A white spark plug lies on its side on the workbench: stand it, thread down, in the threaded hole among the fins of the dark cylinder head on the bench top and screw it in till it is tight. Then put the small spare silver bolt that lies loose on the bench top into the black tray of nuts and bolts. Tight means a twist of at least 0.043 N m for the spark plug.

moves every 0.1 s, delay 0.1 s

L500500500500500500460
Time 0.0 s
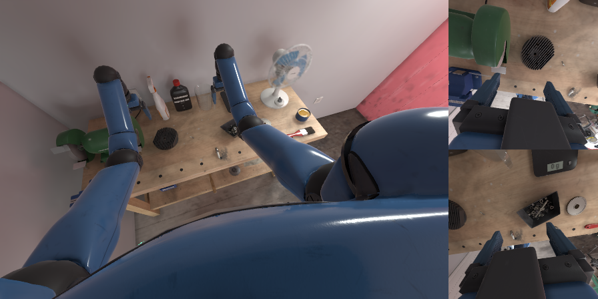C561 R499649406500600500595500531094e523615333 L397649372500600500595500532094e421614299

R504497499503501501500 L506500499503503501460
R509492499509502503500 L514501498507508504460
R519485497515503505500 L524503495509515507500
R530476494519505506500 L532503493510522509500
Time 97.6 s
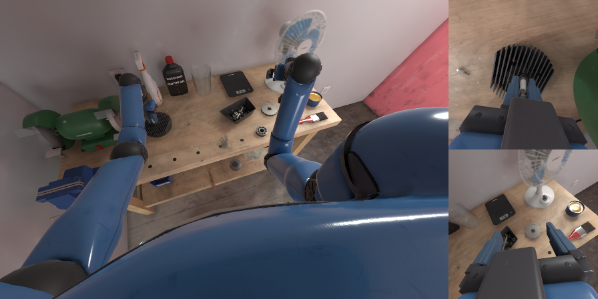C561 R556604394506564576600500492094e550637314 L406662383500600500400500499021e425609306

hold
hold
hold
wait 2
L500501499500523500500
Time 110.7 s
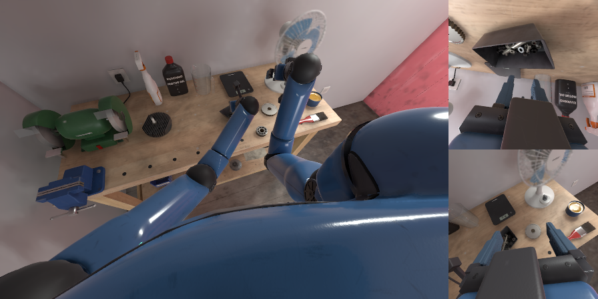C561 R556604394506564576600500492094e550637314 L513646399485568572402500479045e480619290

L505473481
L503482485
L502491492
L501497497
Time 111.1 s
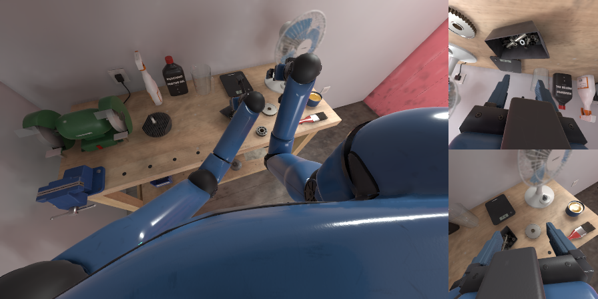C561 R556604395506564576600500492094e550637314 L515636391485568572402500479055e481622287

hold
hold
hold
L500499500
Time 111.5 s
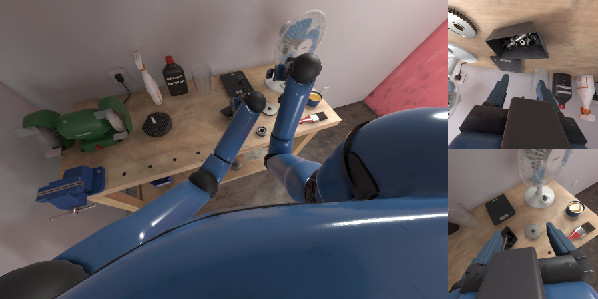C561 R556604394506564576600500492094e550637314 L515636391485568571402500479060e481622286

hold
hold
hold
hold
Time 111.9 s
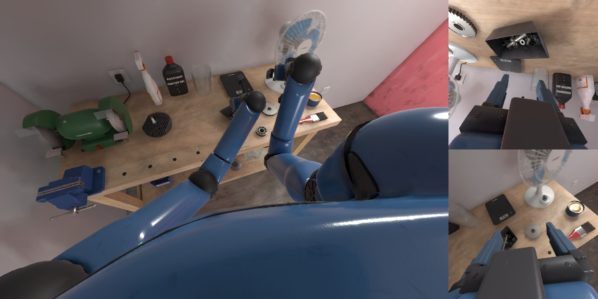C561 R556604395506564576600500492094e550637314 L515635391485568571402500479060e481622287

hold
hold
hold
hold
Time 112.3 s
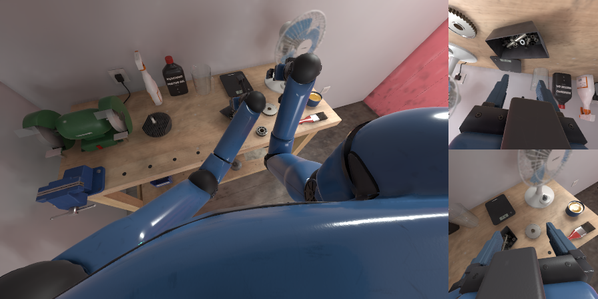C561 R556604395506564576600500492094e550637314 L515635391485568571402500479060e481622287

done
